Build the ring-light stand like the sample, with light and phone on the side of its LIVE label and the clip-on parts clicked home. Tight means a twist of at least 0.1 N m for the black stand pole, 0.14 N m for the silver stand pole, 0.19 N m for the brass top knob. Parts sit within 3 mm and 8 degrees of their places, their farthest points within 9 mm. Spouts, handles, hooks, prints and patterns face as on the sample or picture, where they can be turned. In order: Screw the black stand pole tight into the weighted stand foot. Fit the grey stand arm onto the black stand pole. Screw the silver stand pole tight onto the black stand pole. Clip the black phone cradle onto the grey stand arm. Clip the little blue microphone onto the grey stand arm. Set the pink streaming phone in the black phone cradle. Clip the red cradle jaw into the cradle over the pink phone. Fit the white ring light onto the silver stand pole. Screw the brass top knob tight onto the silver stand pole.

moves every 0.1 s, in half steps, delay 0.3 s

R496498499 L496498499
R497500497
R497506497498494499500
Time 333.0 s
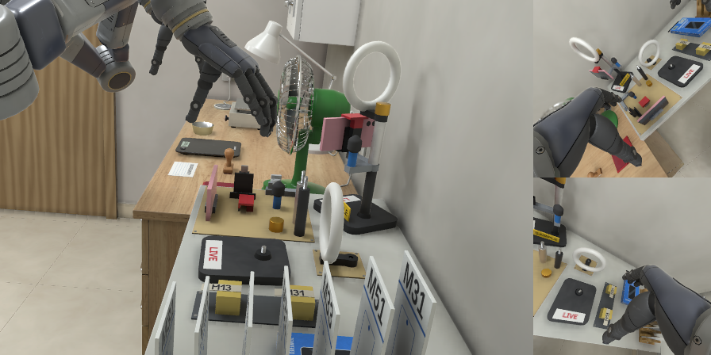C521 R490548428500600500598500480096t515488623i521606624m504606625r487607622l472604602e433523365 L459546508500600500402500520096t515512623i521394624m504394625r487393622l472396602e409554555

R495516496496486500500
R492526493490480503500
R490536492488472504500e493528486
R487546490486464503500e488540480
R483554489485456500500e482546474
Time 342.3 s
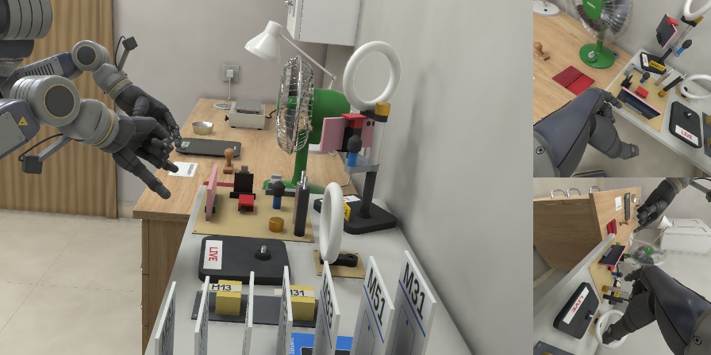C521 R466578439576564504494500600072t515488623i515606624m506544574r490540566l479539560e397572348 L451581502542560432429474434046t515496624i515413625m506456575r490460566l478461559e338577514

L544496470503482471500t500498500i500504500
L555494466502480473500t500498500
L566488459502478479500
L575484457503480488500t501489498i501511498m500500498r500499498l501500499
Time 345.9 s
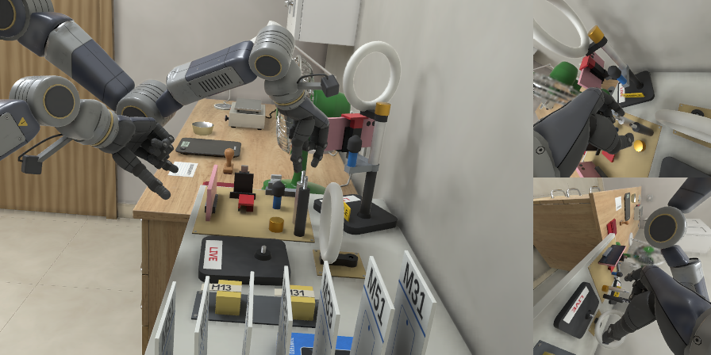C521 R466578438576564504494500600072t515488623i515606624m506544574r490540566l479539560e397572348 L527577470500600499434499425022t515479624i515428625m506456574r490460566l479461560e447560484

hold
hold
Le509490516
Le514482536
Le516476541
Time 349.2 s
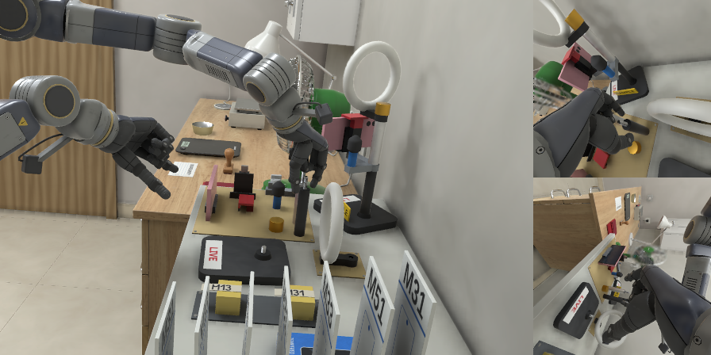C521 R466578438576564504494500600072t515488623i515606624m506544574r490540566l479539560e397572348 L527588470500600500430500429022t515479624i515428625m506456574r490460566l479461560e456529510

Lt500496500i500504500
Lt500495500i500505500
Lt500495500i500505500
Lt500496500i500505500
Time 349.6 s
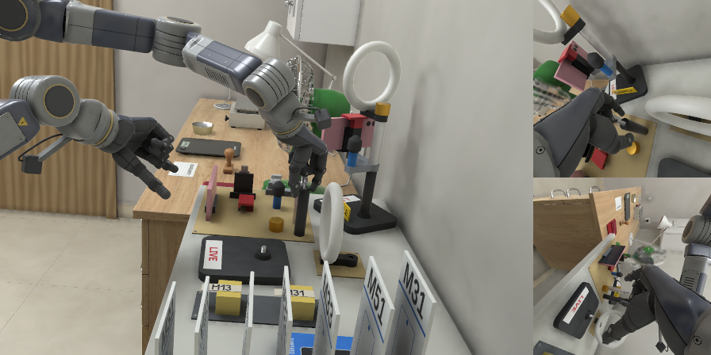C521 R466578438576564504494500600072t515488623i515606624m506544574r490540566l479539560e397572348 L527589470499600500429500430021t515478624i515428625m506456574r490460566l479461560e456530510

Lt500496500i500505500
Lt500496500i500505500
Lt500496500i500506500
Lt500500499i500502500
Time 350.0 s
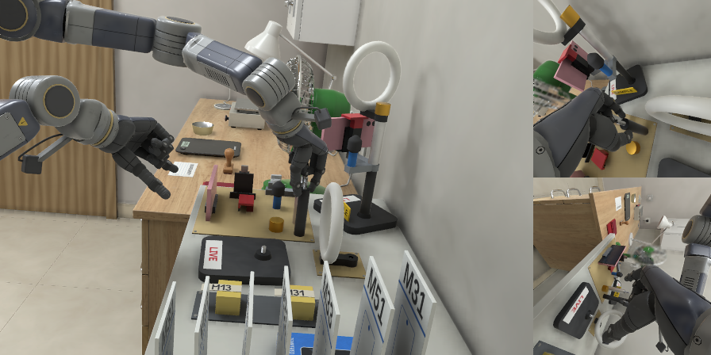C521 R466578438576564504494500600072t515488623i515606624m506544574r490540566l479539560e397572348 L527589470499600500429500430012t515472624i515435626m506456574r490460566l479461560e456530510

Lt501495499i501506498m500500499r500500499l500500499
Lt501489497i502511496m500500497r500500497l500500497
Lt501485496i502513495l501500497
Lm500500497r500500497
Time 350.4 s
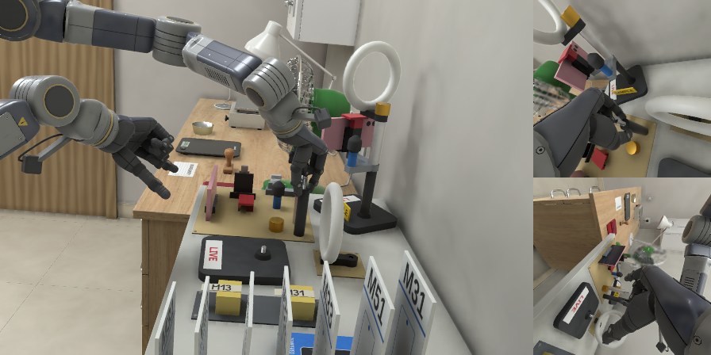C521 R466578438576564504494500600072t515488623i515606624m506544574r490540566l479539560e397572348 L527589470500600500429500430010t515472624i516438626m506456574r490460566l479461560e456530510

Lt501485496i502513496m500500497r500500497l501499497
Lm500500497
Lm500500497r500500497l500500498
L496496500m500500497r500500497l500500498
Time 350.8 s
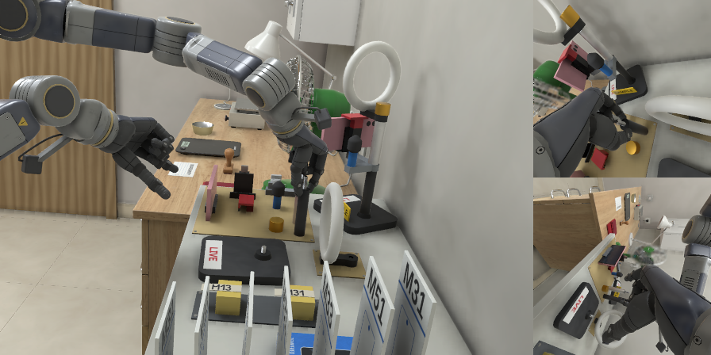C521 R466578438576564504494500600072t515488623i515606624m506544574r490540566l479539560e397572348 L527589470499600500429500430008t515470624i516439625m506456570r490460562l479461556e456530510

L497488501
L496476499m500500497r500499497l500499498
L490466487e506478490
L482460474499500502500
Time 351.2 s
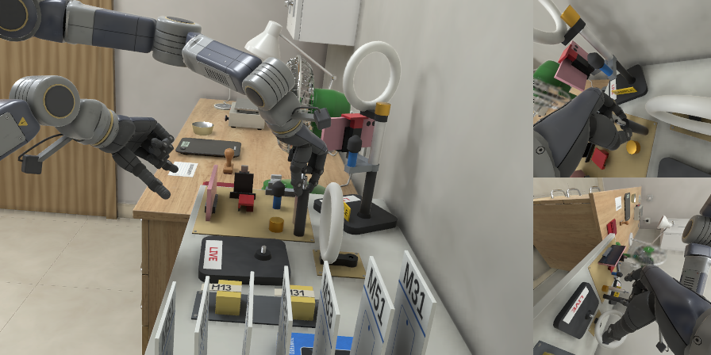C521 R466578438576564504494500600072t515488623i515606624m506544574r490540566l479539560e397572348 L527588471500600500429500430008t515470624i516438625m506456566r490460559l479460553e456530511

L470460451t502486496m500499498r499499499l500499499
L458464432
L451472423e510486452
L450480420r500498499
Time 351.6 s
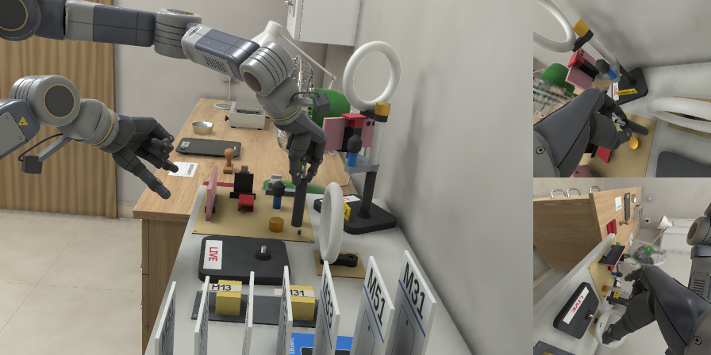C521 R466578439576564504494500600072t515488623i515606624m506544574r490540566l479539560e397572348 L523581465499600500429499429008t515470624i516438625m506456564r490459557l478459552e457525508

L451486423
L456494431
L467508453499500502500
L482514476
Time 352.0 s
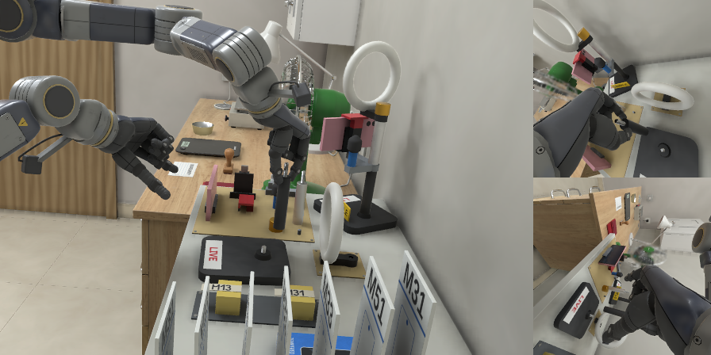C521 R466578438576564504494500600072t515488623i515606624m506544574r490540566l479539560e397573348 L513576447499600500429499429008t515470624i516438625m506455563r490457556l478458551e458523498

L493510491
hold
hold
hold
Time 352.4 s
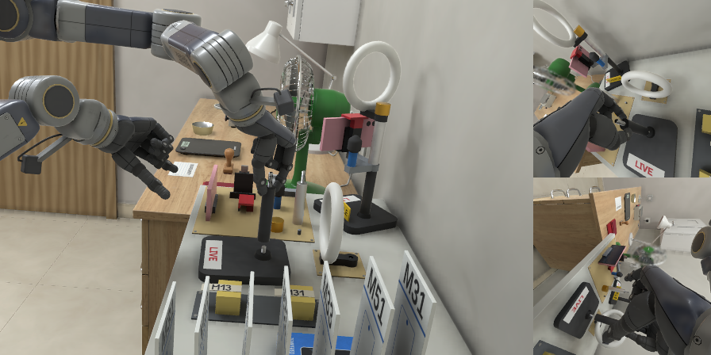C521 R466578438576564504494500600072t515488623i515606624m506544574r490540566l479539560e397572348 L509578440498600500429498429008t515470624i516438625m506455563r490457556l478458551e458525493

L497500501
L497502501
L497506501501500498500
L498508499503500497500
L498508499e500500489
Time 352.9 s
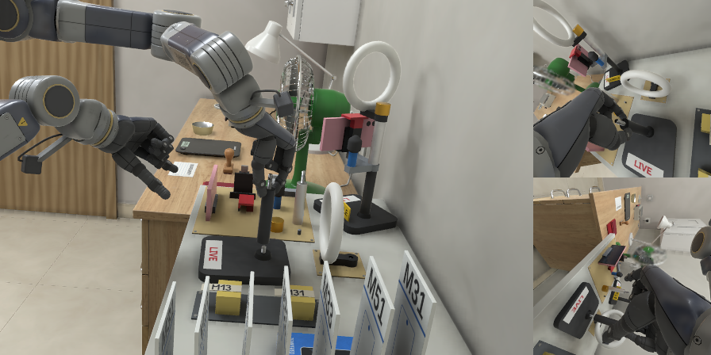C521 R466578438576564504494500600072t515488623i515606624m506544574r490540566l479539560e397572348 L509579440498600500429498429008t515470624i516438625m506455563r490457556l478458551e458526493

L497508501e500500494
L497508501e499504497
L497508501e500506496
L497506501e500500500
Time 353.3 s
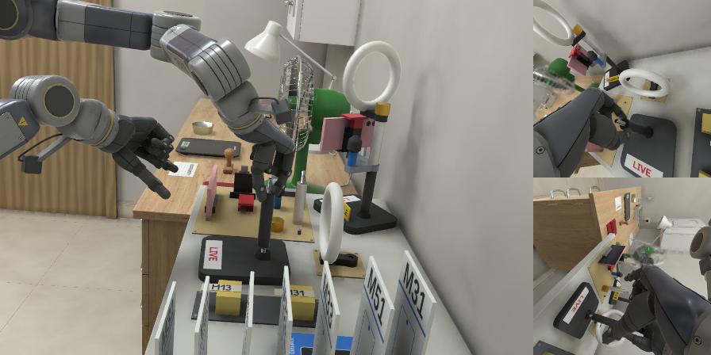C521 R466578438576564504494500600072t515488623i515606624m506544574r490540566l479539560e397572348 L509581440499600501429500429008t515470624i516438625m506455563r490457556l478458551e458526492

L497508501
hold
hold
hold
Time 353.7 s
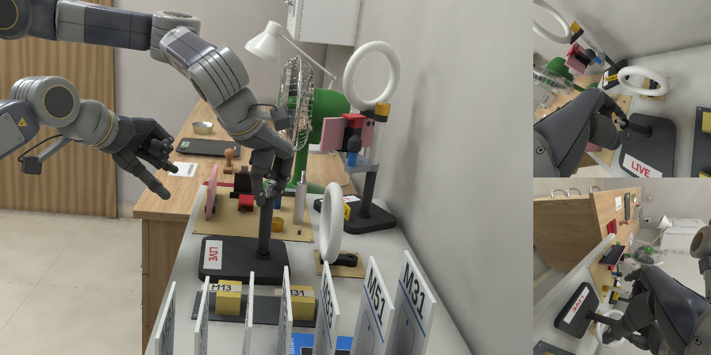C521 R466578438576564504494500600072t515488623i515606624m506544574r490540566l479539560e397573348 L509583440499600501429500429008t515470624i516438625m506455563r490457556l478458551e458526492

L497500501m500500501
Lt500499499i500501499m500500502r500501501l500500501
Lt500505500i500495500r500501502l500501502
Lm500500503r500501503
Lt501503500i499497500l501501502
Lm500500502r500500502l501500502
